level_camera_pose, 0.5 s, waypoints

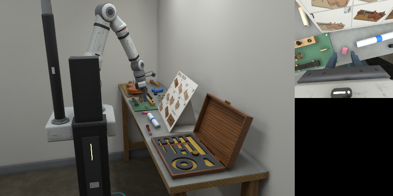R -20 474 1565, 20 98 1, 6 0 -100, 44. Base. Camera 582, 0 29 96, 100 1 0
R495618641520598501506500400044 B500500500

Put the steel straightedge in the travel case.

R499619678522598503515500401044
